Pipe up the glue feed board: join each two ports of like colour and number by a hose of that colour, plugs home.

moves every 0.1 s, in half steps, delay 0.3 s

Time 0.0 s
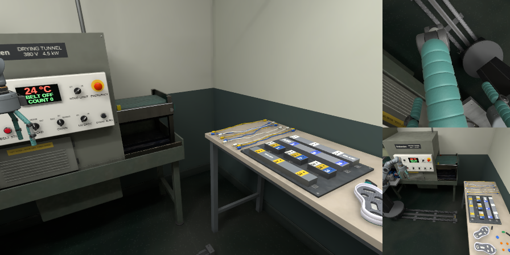C520 R329581434500600501544501410128e288535402

hold
R500496500
R500486500e500486500
R500472500e498470498
R500460500e502462500
R500450500e507466507
R500450500e507466509
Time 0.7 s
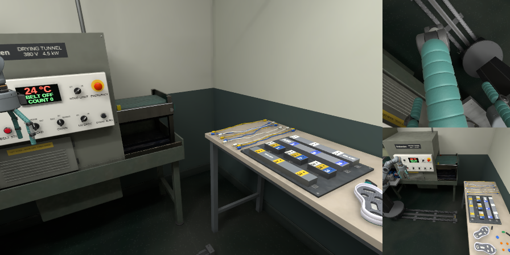C520 R329579434500600501544501410128e288534402

R500456500e504462504
R500460500e502460500
R500460500e502460500
R502460500e500460502
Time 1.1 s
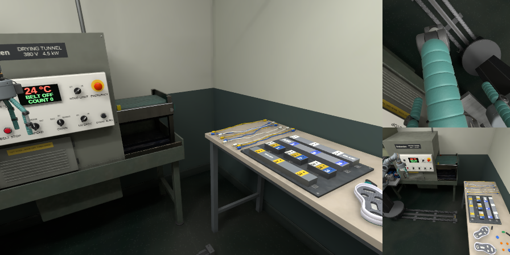C520 R329569434500600501544501410128e289526403

R500460502e500458500
R500460502e498458498
R500456498e500458500
R500458498e500458502
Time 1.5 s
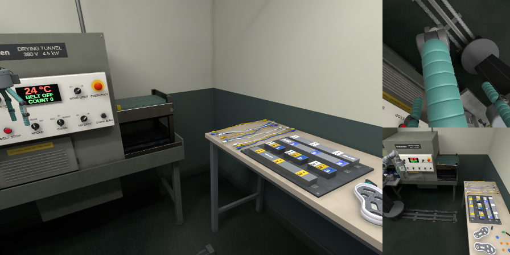C520 R329560434500600501544501410128e289517403

R500462502e500460500
R500462502e498458498
R502470500e495452493
R502482498e493462491
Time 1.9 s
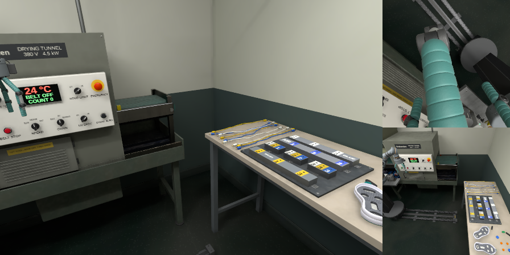C520 R329551434500600501544501410128e289508403

hold
hold
hold
hold
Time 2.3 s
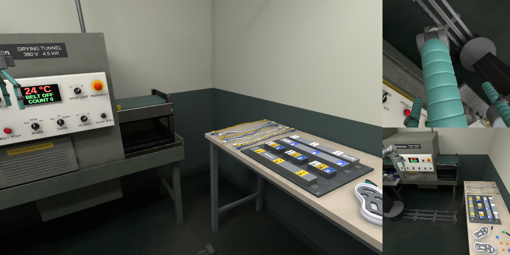C520 R329546434500600500544500410128e288499402

R498498500
B502500500
B505500500
B509500500
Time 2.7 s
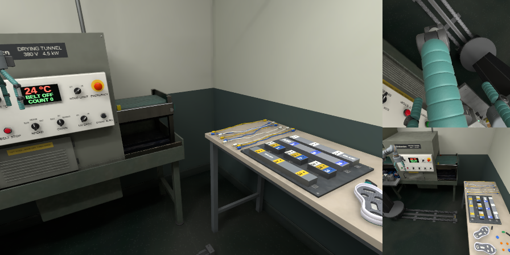C520 R329546434500600501544501410128e288499401

B513500500
B518500500
B522500500
B525500500
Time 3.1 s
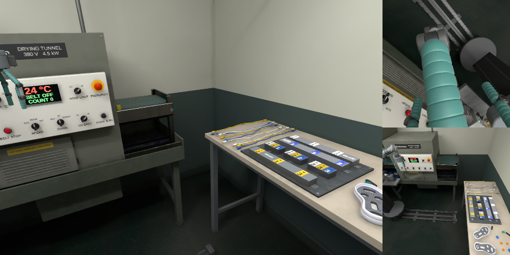C520 R331545436500600501544501410128e290499402

B528500499
B532500499
B536500500
B539500500
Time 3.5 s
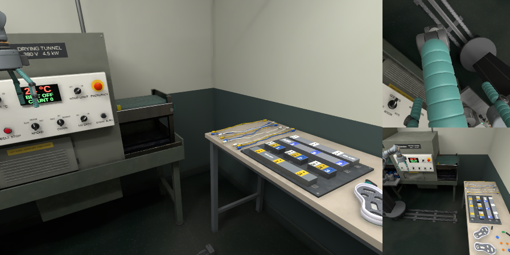C520 R340545440500600501544501410128e298499406

B543500500
B546500500
B550500500
B553500499
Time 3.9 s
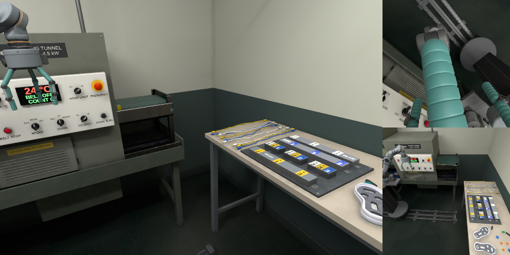C520 R354545447500600501544501410128e312499413

B555500499
B557500499
B560500500
B564500500
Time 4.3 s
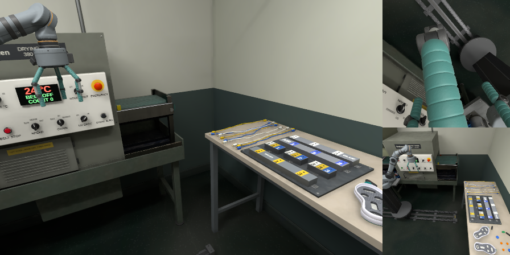C520 R374545456500600501544501410128e331499422

B565501499
B567501499
B569500499
B571500500
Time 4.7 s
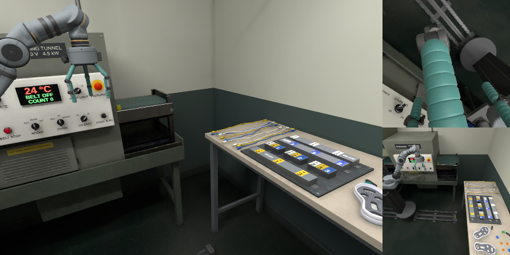C520 R398545468500600501544501410128e354499433

B573500500
B573500499
B574501499
B575501499
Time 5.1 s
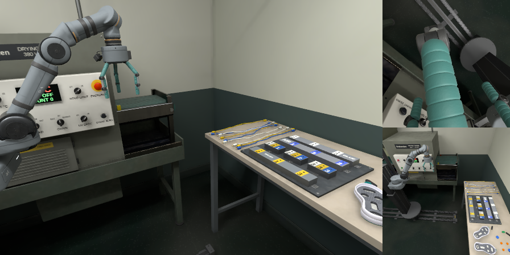C520 R425545481500600501544501410128e381499446

B576500500
B577500500
B576501499
B576501499
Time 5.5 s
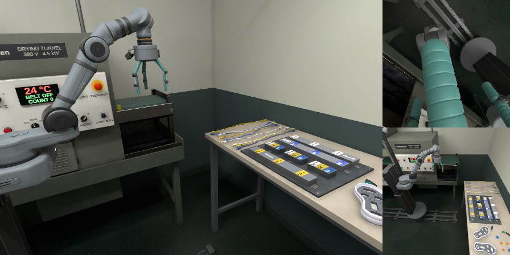C520 R454545495500600501543501410128e410499460

B576501499
B577501500
B576500499
B574500499
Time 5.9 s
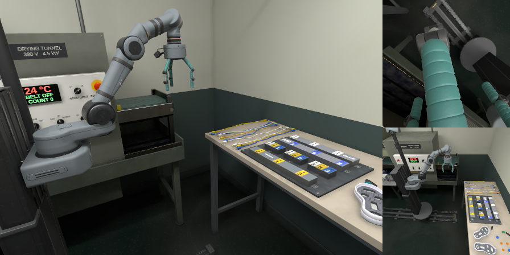C520 R484545509500600501543501410128e439499475

B573501499
B572502500
B571501500
B569500500
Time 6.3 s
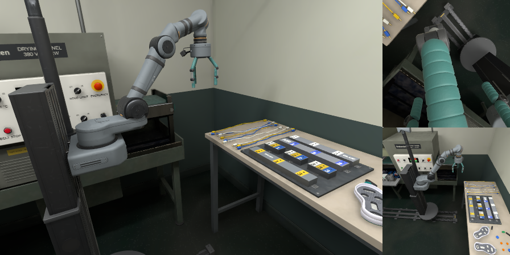C520 R514546523500600501543501410128e469499489

B568501499
B565501499
B563501499
B560501500
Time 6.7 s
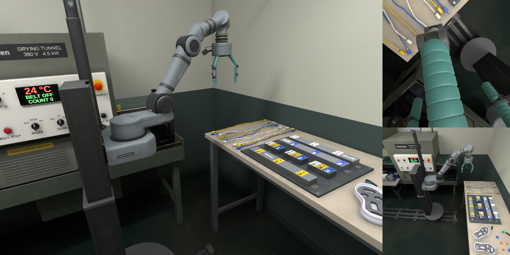C520 R541546537500600501543501410128e497499503

B558501500
B555501500
B552500499
B550500499
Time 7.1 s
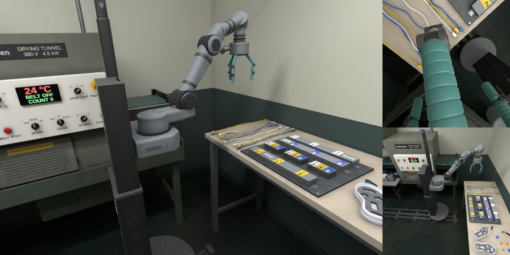C520 R566546548500600501543501410128e521499515

B547501499
B543501500
B539501500
B536501500
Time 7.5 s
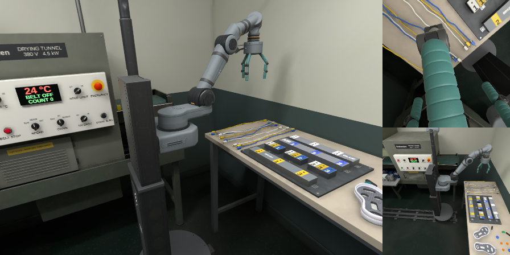C520 R586546558500600501542501409128e542499525

B533500500
B530500500
B524501500
hold
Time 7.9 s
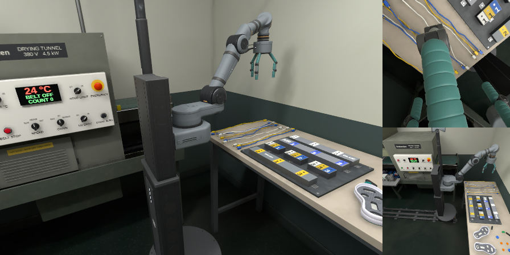C520 R601546565500600501542501409128e558499532

hold
hold
hold
hold
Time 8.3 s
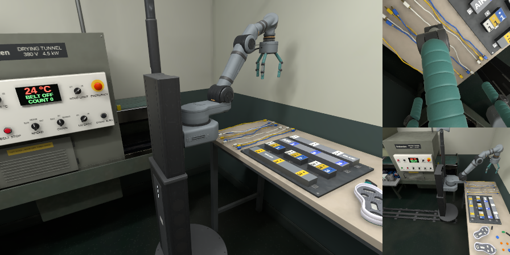C520 R609546570499600500542501409128e567499537

hold
R500500500
hold
hold
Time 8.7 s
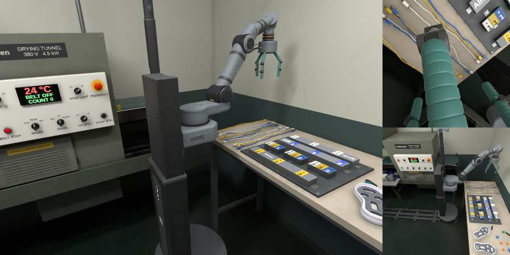C520 R608546569500600501543501409128e566499537

hold
R500494500500502498460
R500488500502506496460
R504492502503512494460
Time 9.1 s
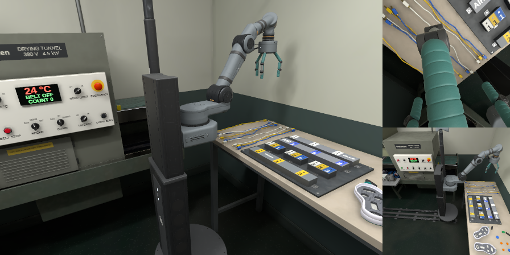C520 R608545569500600501542501409128e567499537

R510502505503516492460
R513516509505518490460
R513528513507520489460
R515542513507522489460
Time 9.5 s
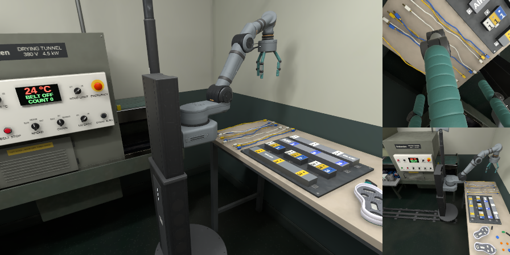C520 R608544569503600502537501407113e565498536

R517550514507522489460
R519560516509524489460
R519570516509524489460
R521580518509526489467
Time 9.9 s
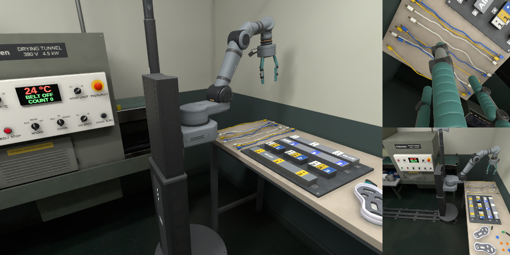C520 R611551572511599505522502402077e560494533

R523586518511528487500
R525592518513528487500
R526594518513528487500
R531596517515528487500
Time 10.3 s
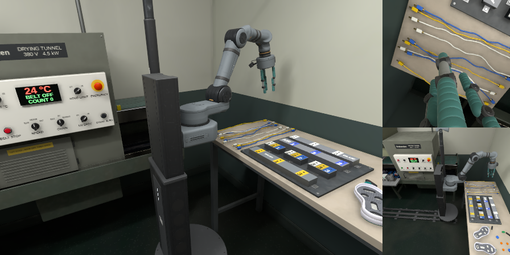C520 R616567575520598508503507400041e556492532

R533596517517528485500
R539594515519530486500
R543590514523528486500
R551582511525526486500
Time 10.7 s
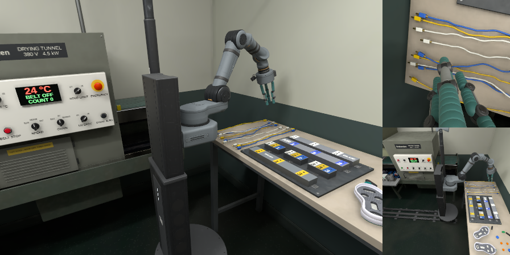C520 R622587579531594512483518403030e557494536

R558572505529526487500
R560558499533524487500
R561544491535522487500
R552530482535524485500
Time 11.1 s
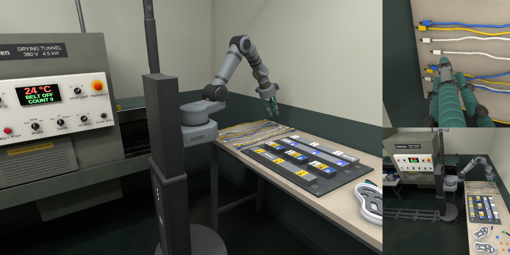C520 R632606582543588520466536413030e564500542

R536520475536524483500
R521510472534524481500
R509504467534524483500
R503504466533522485500e514534483
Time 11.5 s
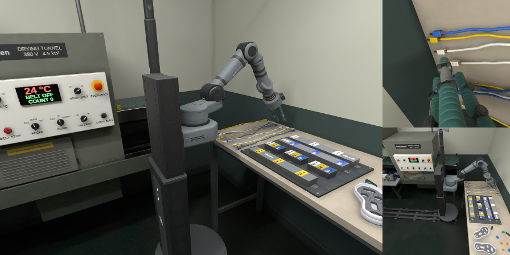C520 R644615580555577533457560433030e572508543

R501506470533522485500e519542486
R502516478533520485500e527558488
R512528483533518487500e537574489
R519538492527512490500
